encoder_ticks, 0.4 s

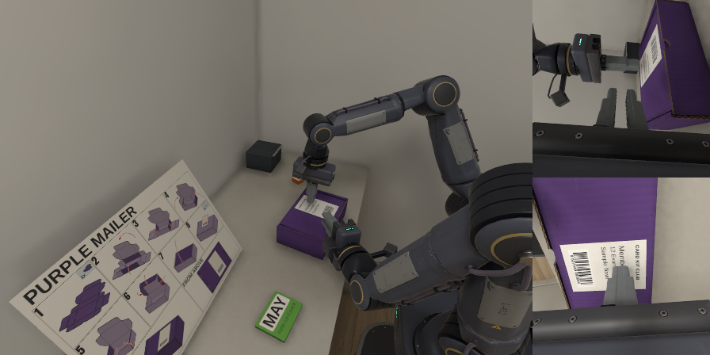R joints -19 35 12 81 -25 77 -53, 484 -53 90, 0 -1 -100, 100 2 0, 0. L joints -18 13 -22 145 122 63 99, 399 59 125, 66 -75 -5, -4 4 -100, 12. Torso joints 352. Base. Camera 261 641 628, 40 -74 -54, -88 -48 0
1833,2441,2186,2970,1760,2920,1440,0,1846,2199,1793,3703,3437,2764,3173,12,352,0,0,2048

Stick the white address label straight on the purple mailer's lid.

1834,2419,2188,3031,1764,2888,1457,0,1849,2189,1791,3699,3424,2757,3185,12,352,0,0,2048
